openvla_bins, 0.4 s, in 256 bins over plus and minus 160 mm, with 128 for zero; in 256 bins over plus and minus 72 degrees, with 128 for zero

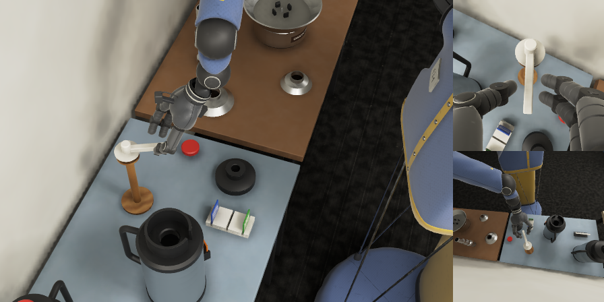R -166 -30 1550, -52 55 65, -9 -80 60, 36, tips 0 -30 177, 15 29 178, -15 28 177. Base. Camera 1500, 0 -60 -80

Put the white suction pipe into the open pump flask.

129 137 141 128 128 128 60 128 128 128 128 128 128 128 128 128 128 128 128
